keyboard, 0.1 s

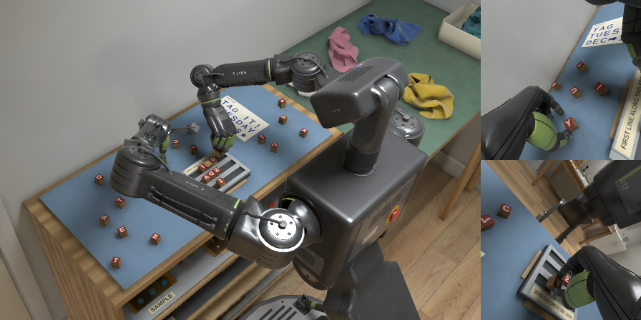R 5 1124 1098, -16 97 -18, 71 -2 -70, 7, tips 15 30 124, 16 60 126, 7 45 63, -10 43 56, -22 41 51. L -166 1144 1096, 0 100 0, 17 1 -99, 16, tips 15 -25 124, 15 -69 126, 6 -43 74, -10 -40 66, -22 -39 60. Base. Camera 1203, 4 73 68, 100 -6 0

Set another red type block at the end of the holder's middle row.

R> f2 x7 L> f3 x3 thumb 0 -2 0 index 0 3 0
